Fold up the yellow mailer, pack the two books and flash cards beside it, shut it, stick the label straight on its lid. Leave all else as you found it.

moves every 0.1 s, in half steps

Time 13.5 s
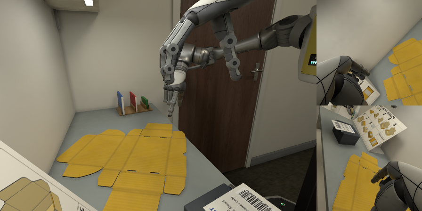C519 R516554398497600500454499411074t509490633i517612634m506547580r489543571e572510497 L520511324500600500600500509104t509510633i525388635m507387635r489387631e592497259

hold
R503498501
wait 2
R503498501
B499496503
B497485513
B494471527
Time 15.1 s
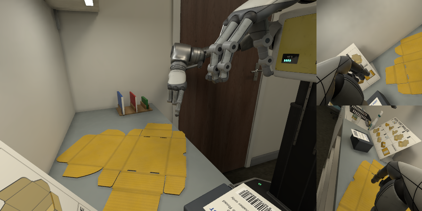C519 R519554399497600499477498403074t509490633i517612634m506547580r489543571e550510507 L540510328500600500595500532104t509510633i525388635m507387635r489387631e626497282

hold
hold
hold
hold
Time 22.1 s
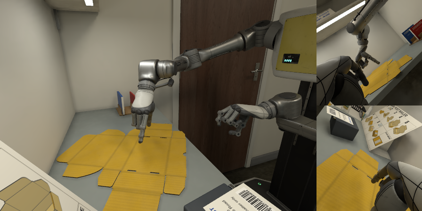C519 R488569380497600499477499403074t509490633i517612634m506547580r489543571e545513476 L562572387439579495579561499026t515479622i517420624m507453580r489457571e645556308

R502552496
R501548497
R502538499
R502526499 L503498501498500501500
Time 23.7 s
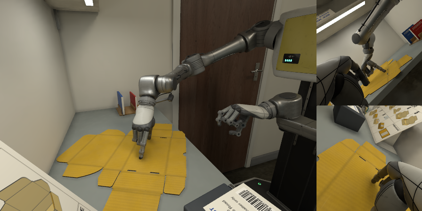C519 R487583378496600500477499403075t509488633i516612634m506547580r489543571e548520471 L562572387439579494579561499026t515479622i517420624m507453580r489457571e645556308

Ri501493502
Ri501492502
Ri501492502
R503510505t501505502i501491503
Rt501506502i501489503
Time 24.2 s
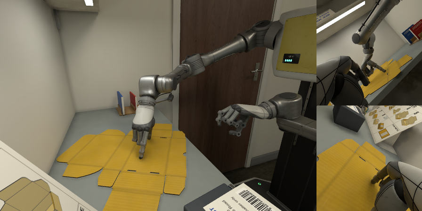C519 R487583378496600499477498403074t509488633i516610635m506547580r489543571e548520471 L562572387439579494579561499026t515479622i517420624m507453580r489457571e645556308

Ri501488503
hold
R503514505t501506501
R503522505t501506502
R516524514502494499500t501507502i501489502
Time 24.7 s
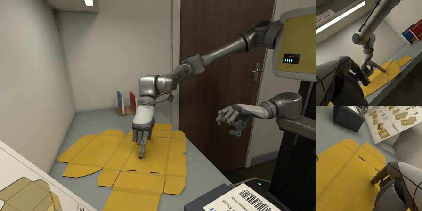C519 R487583378495600499478498403074t508488632i516609635m506547580r489543571e548520471 L562572387439579494579561499026t515479622i517420624m507453580r489457571e645556308

R536524527502484499500e500506531
R549524538501478497500t501507502
R554526542501476497500
R557526543500476496500t501505501
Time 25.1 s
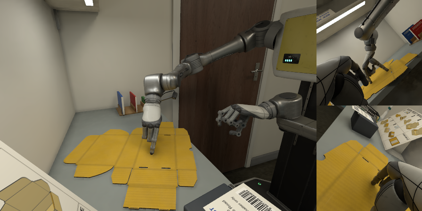C519 R496582384494600499493498400069t509492634i515607635m506547580r489543571e547519480 L562572387439579494579561499026t515479622i517420624m507453580r489457571e645556308

R557526543501476495500
R556526541501476495500t501504501i504491503
R556526541500474496500t500503501
R557526543500474496500
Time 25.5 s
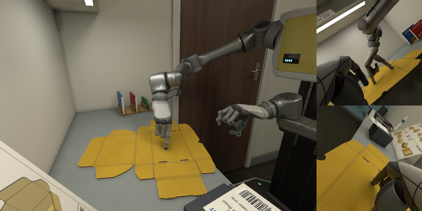C519 R506582391494600498511499401069t509492633i515606636m506547580r489543571e549520489 L562572387439579494579561499026t515479622i517420624m507453580r489457571e645556308

R557526543501474495500t501503500i505491502
R557526543501476495500t500502500i505493502
R557526543501476495500i505494502
R543526532502480496500
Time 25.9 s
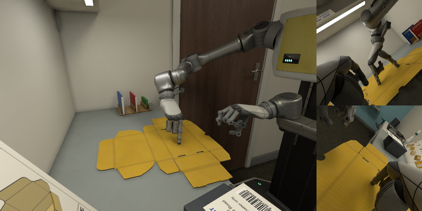C519 R516582399495600497528498404070t509491633i516607636m506547580r489543571e550520498 L562572387439579494579561499026t515479622i517420624m507453580r489457571e645556308

Rt501503500i505495501
hold
Ri505496501
hold
Ri505494502
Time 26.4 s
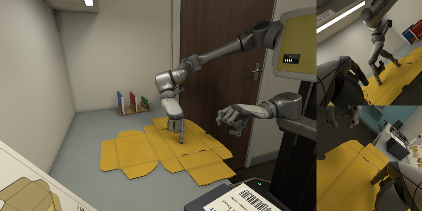C519 R516582399495600497530499404070t509491632i516608635m506547580r489543571e551520499 L562572387439579494579561499026t515479622i517420624m507453580r489457571e645556308

hold
Ri505493502
Ri505492502
Ri505491502
L500500500
Ri505490503 L491528501
L478562502500502500500e502504503
L466568498e495500503
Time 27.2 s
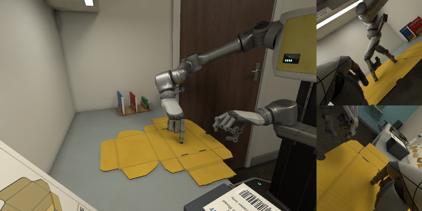C519 R516582399495600497530499404070t509491632i516608636m506547580r489543571e551520499 L559581387439579494579561498026t515479622i517420624m507453580r489457571e645557309

L460554492499502498500
L456532489
L455510488
L468484489502498499500
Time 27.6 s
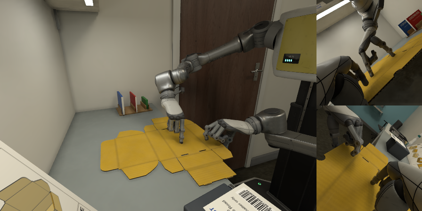C519 R516582399495600497530499404070t509491632i517608636m506547580r489543571e551520499 L549586385440579494580560497026t515479622i517420624m507453580r489457571e642556310

L485464495501494495500t500499500i500501500e477488500
L493454497502492492500t500497499i500503499m500500499e475488501
L491450496501490495500t501493498i501506498m500500497r500500497e474490504
L481454493501490497500t501487497i501510497m500500496
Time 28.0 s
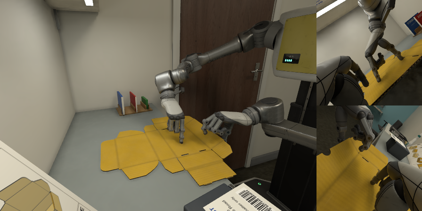C519 R516582399495600497530499404070t509491632i517608636m506547580r489543571e551520499 L547578384443582492582557503025t515480623i517424622m507453578r489457570e638554310

L474458488502490499500t502483496i502512496r500500497
L466466486501490502500t502479494i502513495m500500497r500500497
L463478485500490504500t501483496i501507498m500500497r500500497
Ri504491502 L460490485500492507500t500499501i498492505m500500503r500500502e479494508
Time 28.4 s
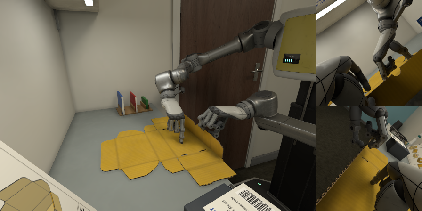C519 R516582399495600497530499405070t509491632i517608636m506547580r489543571e551520499 L540572381442581489580559510005t517466620i519437618m507453574r489457566e634553312

L460502485500492507500t499505503m500501504r500500505e484496508
L472506489499494505500t499507503m500501504e491498508
Lt499506502m500500502e498500504
L498506497m500499502
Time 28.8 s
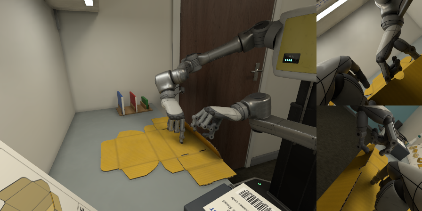C519 R516582399495600497530499405070t509491632i517608635m506547580r489543571e551520499 L535572379440579487578561512016t516473622i517427624m507454579r489457571e631553314

hold
Ri504490502
hold
Lt500501501
Lt500500501
hold
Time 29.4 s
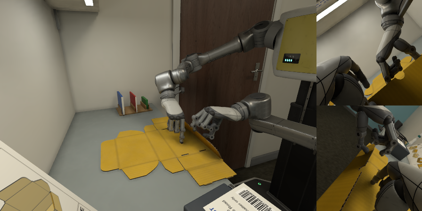C519 R516582399495600497530499405070t509491632i517608635m506547580r489543571e551520499 L535572379440579487578561512018t516474623i517426624m507453580r489457571e631553314

hold
hold
Ri503490503 Lt500499500
hold
Ri503490502
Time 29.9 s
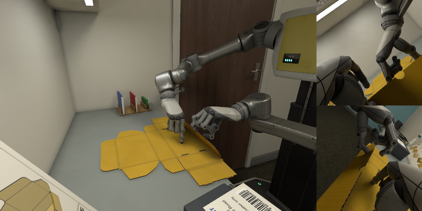C519 R516582399495600497530499405070t509491632i517607636m506547580r489543571e551520499 L535572379440579487578561512017t516473623i517426624m507453580r489457571e631553314

Lt500499500
Ri503491502
Lt500498500
hold
hold
hold
Lt500498500
Lt500497500
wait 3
Ri504490502 Lt501497499
hold
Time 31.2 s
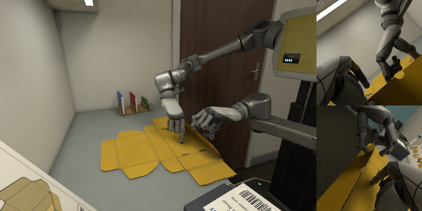C519 R516582399495600497530499405070t509491632i516608635m506547580r489543571e551520499 L535572379440579487578561512017t516473622i517426624m507453580r489457571e631553313

L495508496501498502500i500502499
L484514493500494507500t500495499i501505498m500500498r500500498
L480520491500492507500t500493499i501508498m500500496r500500497
L484526493t500493499i501506498r500500497
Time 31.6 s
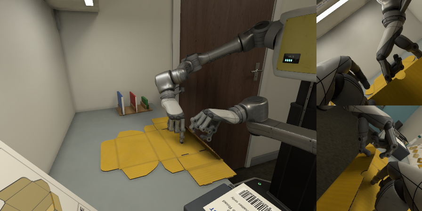C519 R516582399495600497530498405070t509491632i517608635m506547580r489543571e551520499 L533574377438577485576564515011t516469621i518431622m507453578r489456569e631554315

L491528496t500501501i500497501m500500502r500500502
L492530498t499504502i499494502m500500502
L492528498t499506503i499495502m500500502
Lt498508505m500500502e497500499
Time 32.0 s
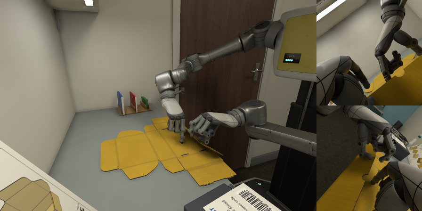C519 R517582399495600497530498405070t509491632i516607635m506547580r489543571e551520499 L532576377438577485575564515008t518465618i518428624m507453579r489457571e632555316

L493514500499500498500t498510506
L497498502500500496500t498512506
L508486505501504490500t497515506i500498500
L524480509500510484500t497515505
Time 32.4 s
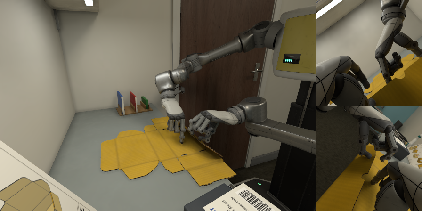C519 R517582399496600497530498405070t509491632i517607635m506547580r489543571e551520499 L533574378441579486578561515015t516472623i518427624m507453580r489456571e631554315

L544484503498518482500t498512503i500498500e509476462
L558496488497524483500t498510500i499495500e528468438
L555506471500522484500t499504499i499497500e537464430
L539510460501516483500t501497498i500498500e534462437
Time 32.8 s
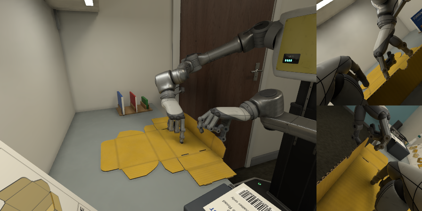C519 R517582399495600497530498405070t509491632i517607635m506547580r489543571e551520499 L543573376449586493586551502031t514485625i517422624m507453580r489456571e636548304

L526510454504512484500t501495498e529460445
L520510453504510484500t501494498e529456447
L515506463503508486500t501496499
L508502483t501497500
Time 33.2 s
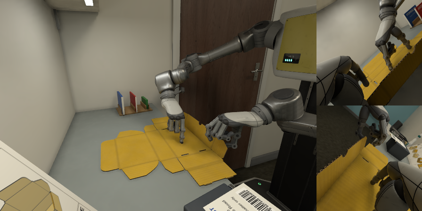C519 R517582399496600497530498405070t509491632i517607635m506547580r489543571e551520499 L548575367459591499591541497025t515479622i517422624m507453580r489456571e642540293

hold
Lt500499499i500503499m500500499
L498500501t500499500i499500500m500499500
Lt500499500
Li500499500
L498500501
Ri503490502
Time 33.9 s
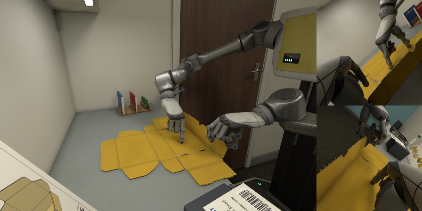C519 R517582399496600497530498405070t509491632i517607635m506547580r489543571e551520499 L549575366460591499591540496022t515476622i517423623m507452580r489456571e642539293

hold
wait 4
L494500529498494508500
L491498557497488518500
L489498570496486524500e475564574
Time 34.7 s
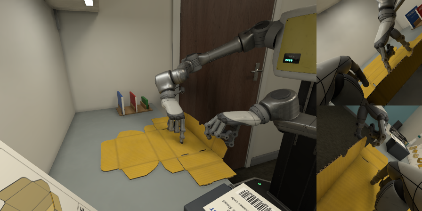C519 R517582399496600497530498405070t509491632i517607635m506547580r489543571e551520499 L547575372454589496589546500022t515476622i517423623m507452580r489456571e640545299

L486496565496486524500t500498500i500501500e472554573
L471488541500484519500i500502500e469536561
L457484517501484513500t501494499i501506499m500501498r500500498
L454490498500486512500t500499500i500502500m500501500r500500501
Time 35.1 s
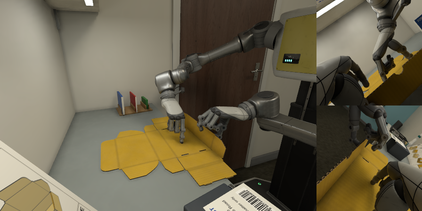C519 R517582399496600497530498405070t509491632i517607635m506547580r489543571e551520499 L541572380443582489581558509020t515476622i517425623m507453580r489456571e634553312

L460502489499490510500t500495499i500502499m500500499r499500500
L466510486499492510500t500495499i500502499m500500498r500500499
L471516487501492509500t501493499i501503499m500500497r500500497
L479522492500494507500t500494499i500504499m500500497r500500497e495502508
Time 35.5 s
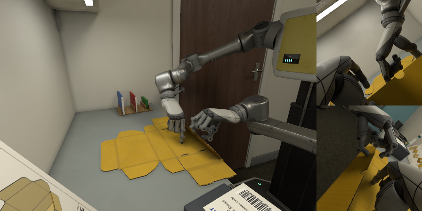C519 R517582399495600497530498405070t509491632i517607635m506547580r489543571e551520499 L533574378439578485576563514015t516472621i518428622m507453578r489456569e632555316

L487526494t500494499i500504499m500500497r500499497
L491530496t500494500i500504500m500500497r500499497
L489536497t500494501i501504499m500500497r500499497
L489530497t499504504i499496502m500500506r500501505
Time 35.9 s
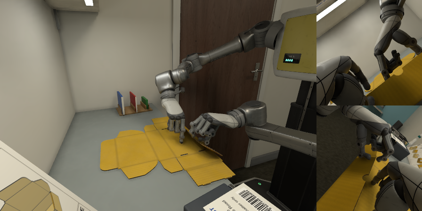C519 R517582399495600497530498405070t509491632i515607635m506547580r489543571e551520499 L533577377437576484575564515004t518464618i519433622m507453574r489455566e633556316

Lt498509505
Lt498512506i499495502m500500502
L488522500t497513506m500499501
Ri505491503 Lt497514507
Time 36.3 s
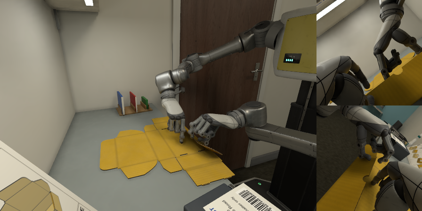C519 R517582399495600497530498405070t509490632i515606635m506547580r489543571e551520499 L532577377438577485575564515007t518464618i518428624m507453578r489457571e633556316

Lt497516507
Ri506491502 Lt497517508
Ri506492502 Lt496518507
Lt496519507
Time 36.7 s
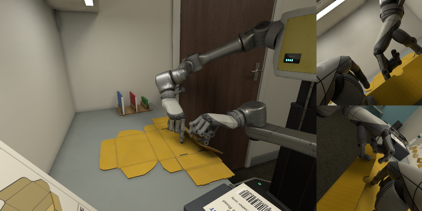C519 R517582399495600497529498404070t509490632i516606636m506547580r489543571e551520499 L532577377438577485575564515008t517465619i518428624m507453580r489457571e632555316

Lt496521507
Lt496522507
Lt496523507
Lt496524507
Lt495525506
Lt495526506
Lt495527506
Ri506491502 Lt495527506
Lt495528505
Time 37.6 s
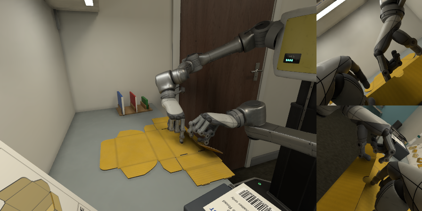C519 R517582399495600497529498404070t509491632i517606636m506547580r489543571e551520499 L532577377438577485575564515012t517468621i518428624m507453580r489457571e632555317

hold
Lt495528505
hold
Ri505491502
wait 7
L495510496500502496500
L499490498499506491500t495529505i500498500
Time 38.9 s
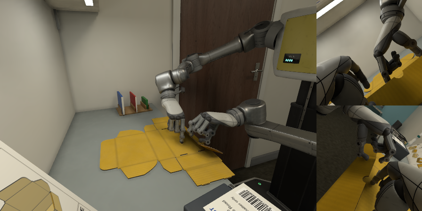C519 R517582399496600497529498404070t509491632i517607636m506547580r489543571e551520499 L532575378439578486577562514021t515478623i518428624m507453580r489457571e632555316

L513480502500510488500t496525503i500497500e494480475
L531478505501514486500t497518501i499495500e501476467
Ri504491502 L540484501499516487500t499505499e510478463
L539494495497516488500t502487499i499497500e518480463
